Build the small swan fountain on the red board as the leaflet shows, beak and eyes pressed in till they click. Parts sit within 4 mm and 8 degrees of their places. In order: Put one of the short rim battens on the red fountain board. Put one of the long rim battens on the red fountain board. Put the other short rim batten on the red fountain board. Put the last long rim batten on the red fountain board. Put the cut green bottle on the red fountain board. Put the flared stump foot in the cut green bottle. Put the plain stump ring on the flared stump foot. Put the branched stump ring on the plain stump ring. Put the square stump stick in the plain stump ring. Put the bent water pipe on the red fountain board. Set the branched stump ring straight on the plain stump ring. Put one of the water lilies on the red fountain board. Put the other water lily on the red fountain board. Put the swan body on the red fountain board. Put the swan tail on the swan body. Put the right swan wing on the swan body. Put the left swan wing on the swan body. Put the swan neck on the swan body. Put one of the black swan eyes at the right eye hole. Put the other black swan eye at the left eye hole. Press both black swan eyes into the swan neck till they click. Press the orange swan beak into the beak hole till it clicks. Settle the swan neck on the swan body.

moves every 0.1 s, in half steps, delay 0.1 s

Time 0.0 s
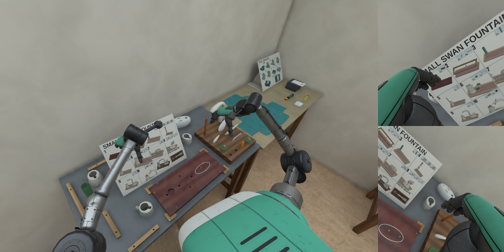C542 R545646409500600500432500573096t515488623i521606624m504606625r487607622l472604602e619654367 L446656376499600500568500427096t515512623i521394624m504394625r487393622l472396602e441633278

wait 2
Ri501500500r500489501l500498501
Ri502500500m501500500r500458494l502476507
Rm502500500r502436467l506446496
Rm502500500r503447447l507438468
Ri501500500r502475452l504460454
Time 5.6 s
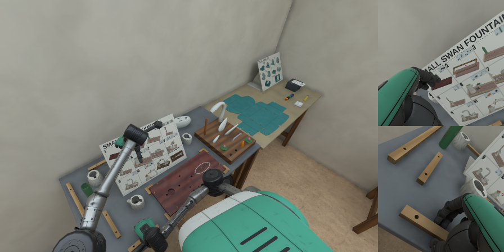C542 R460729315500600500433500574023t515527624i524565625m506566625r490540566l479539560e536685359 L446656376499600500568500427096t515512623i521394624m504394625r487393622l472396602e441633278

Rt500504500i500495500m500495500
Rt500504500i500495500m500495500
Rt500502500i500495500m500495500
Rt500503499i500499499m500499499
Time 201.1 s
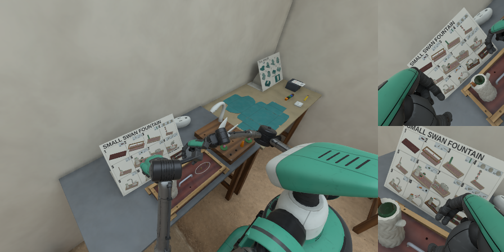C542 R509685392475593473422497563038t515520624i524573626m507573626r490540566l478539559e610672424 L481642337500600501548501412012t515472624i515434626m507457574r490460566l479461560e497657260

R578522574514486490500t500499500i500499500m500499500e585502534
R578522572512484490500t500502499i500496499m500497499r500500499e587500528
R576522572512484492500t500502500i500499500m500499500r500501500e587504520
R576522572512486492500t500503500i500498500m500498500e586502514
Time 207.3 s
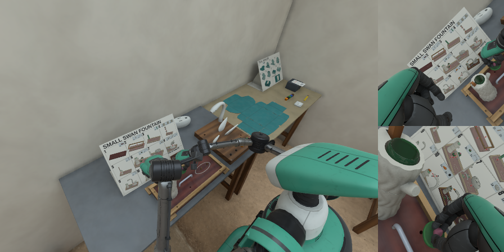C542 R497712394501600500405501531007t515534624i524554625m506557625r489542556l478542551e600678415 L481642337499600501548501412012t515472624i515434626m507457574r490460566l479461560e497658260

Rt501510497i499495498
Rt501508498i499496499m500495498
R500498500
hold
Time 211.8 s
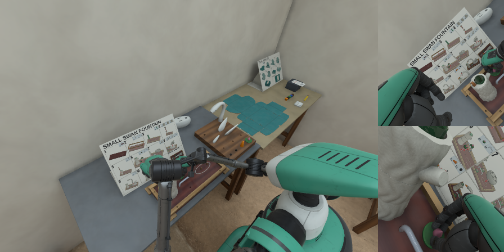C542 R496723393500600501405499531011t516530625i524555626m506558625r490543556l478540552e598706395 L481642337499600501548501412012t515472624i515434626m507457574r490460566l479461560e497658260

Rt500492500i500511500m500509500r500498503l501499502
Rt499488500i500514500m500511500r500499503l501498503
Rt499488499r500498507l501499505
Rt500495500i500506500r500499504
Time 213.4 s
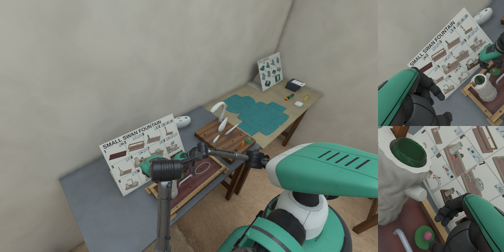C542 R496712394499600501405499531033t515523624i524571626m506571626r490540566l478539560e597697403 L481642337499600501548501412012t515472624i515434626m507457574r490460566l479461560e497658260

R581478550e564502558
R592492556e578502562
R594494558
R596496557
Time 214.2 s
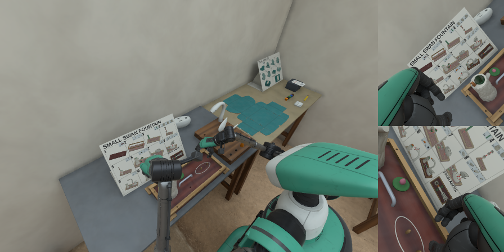C542 R532705415499600501405499531033t515523624i524571626m506570626r490540566l478539560e627700421 L481642337500600501548501412012t515472624i515434626m507457574r490460566l479461560e497658260

R596496557
R594496558
R594496558
R594496558
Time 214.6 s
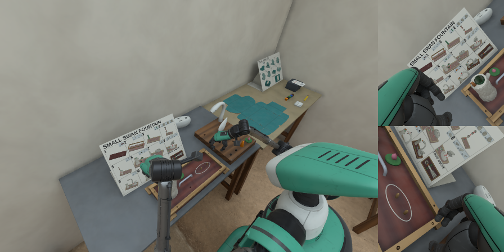C542 R552704428499600500405499531033t515523624i524571626m506570626r490540566l478539560e648700424 L481642337500600501548501412012t515472624i515434626m507457574r490460566l479461560e497658260

R594496558e588486490
R592496558
R592496558
R594496558
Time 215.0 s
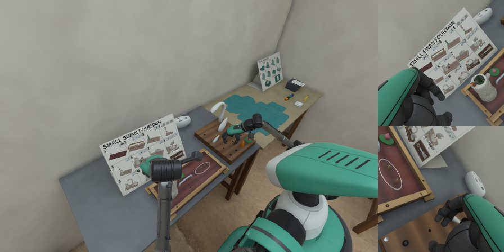C542 R573703440499600500405499531033t515523624i524571626m506570626r490540566l478539560e668697422 L481642337500600501548501412012t515472624i515434626m507457574r490460566l479461560e497658260

R594496558498502498500e569478474
R592494558e553490473
R590496556500500498500e539502473
R590498556
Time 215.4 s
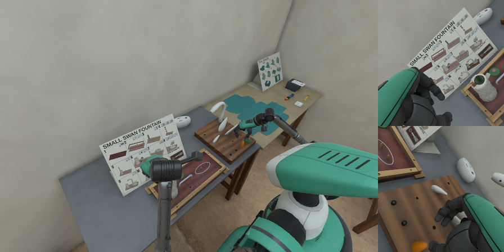C542 R593702453499600499405500532033t515523624i524571626m506570626r490540566l478539560e684693416 L481642337500600501548501412012t515472624i515434626m507457574r490460566l479461560e497658260

R575512548
R545536527
R518542512
R504524502
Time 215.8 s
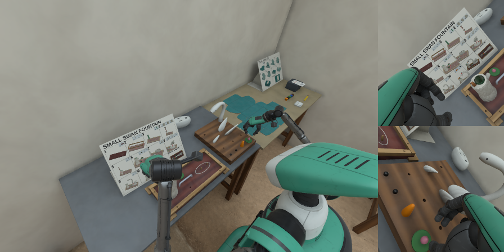C542 R609705462499600500405500531033t515523624i524571626m506570626r490540566l478539560e689697410 L481642337499600501548501412012t515472624i515434626m507457574r490460566l479461560e497658260

R500508500500500498500
hold
hold
R502516498
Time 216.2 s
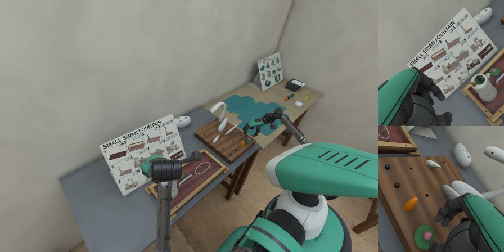C542 R609709463500600499405501531033t515523624i524571626m506570626r490540566l478539560e689698409 L481642337499600501548501412012t515472624i515434626m507457574r490460566l479461560e497658260

R502534496
R502540496
R500536498
R500520500
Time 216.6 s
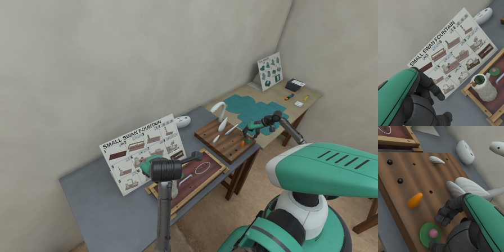C542 R610714462501600499405501531033t515523624i524571626m506570626r490540566l478539560e689701406 L481642337499600501548501412012t515472624i515434626m507457574r490460566l479461560e497658260

hold
R500500500
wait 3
Rt500504501i500494500m500494500
Rt500504501
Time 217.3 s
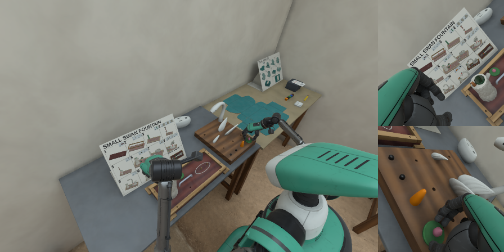C542 R610717462501600499405501531033t515523624i524571626m506570626r490540566l478539560e689702405 L481642337499600501548501412012t515472624i515434626m507457574r490460566l479461560e497658260

Rt500505500i500494500m500494500
Rt500506500i500494500m500494500
Rt500506500i500494500m500494500
Rt500505500i500494500m500494500
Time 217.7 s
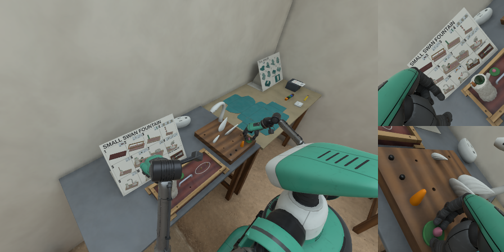C542 R610717462501600499405501531018t515529625i524563626m506562626r490540566l478539560e689702405 L481642337499600501548501412012t515472624i515434626m507457574r490460566l479461560e497658260

Rt500506500i500493500m500494500
Rt500506499i500494499m500494499
Rt500501499i500493499m500499499
Rt500506498i499497499m500497498
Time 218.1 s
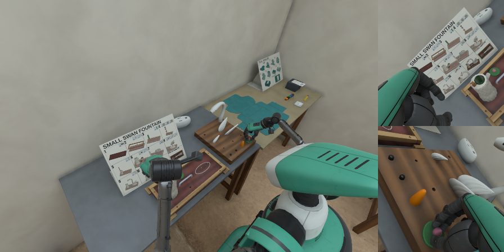C542 R610717462501600499405501531009t515533625i524556626m507557626r490540566l478539560e689702405 L481642337499600501548501412012t515472624i515434626m507457574r490460566l479461560e497658260

Rt501511496i498496498m499495497r500501498l501501498
Rt501515496i498496498m499493497r500500497
R502498500t501512497m499494498l501501497
R500496500t501510497r500500497
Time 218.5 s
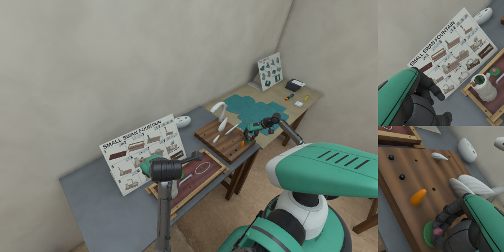C542 R610717462501600499405501531008t515534624i524556626m506557625r490540564l479540558e689702405 L481642337499600501548501412012t515472624i515434626m507457574r490460566l479461560e497658260

R500484500r500500497l501500498
R500464500l500500498
R500442498r500500497l500500498
R498424498
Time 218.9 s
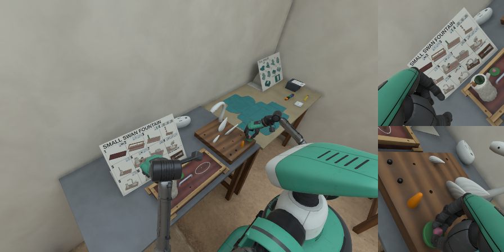C542 R610712462501600499405501531008t515534624i524556626m506557626r490540561l479540555e689701407 L481642337499600501548501412012t515472624i515434626m507457574r490460566l479461560e497658260

R480432483r500501497l500501498
R451458457
R428482438
R420494430t501511497r500501498l500501498
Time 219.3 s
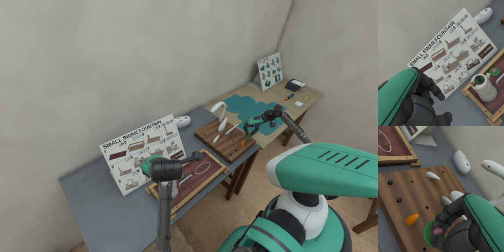C542 R602700456501600500405501531008t515534624i524556626m506557626r490541558l478541553e688693413 L481642337499600501548501412012t515472624i515434626m507457574r490460566l479461560e497658260

R418498428t501512497i499494498m500493497
R418500428t501513496i499493497e459496529
R418500428t501514496r499501499e439516528
R418500428500498502500
